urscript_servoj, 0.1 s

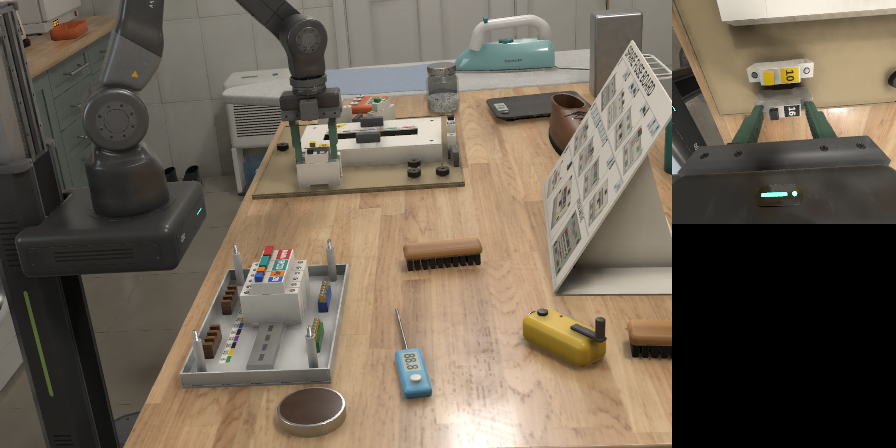R joints -22 28 111 0 41 -68, 417 74 936, 0 0 -100, 100 1 0, 57. Torso joints 481. Base. Camera 652 -1546 1460, -12 92 -38, 99 9 -10
servoj([-0.3854, 0.4905, 1.9337, -0.0024, 0.7166, -1.1952])
rq_move(123)
set_torso([0.481])
set_base([0.000, 0.000, 0.0000])

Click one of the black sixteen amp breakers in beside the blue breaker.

servoj([-0.3876, 0.5050, 1.9406, -0.0026, 0.6944, -1.1924])
set_base([0.000, 0.000, 0.0001])
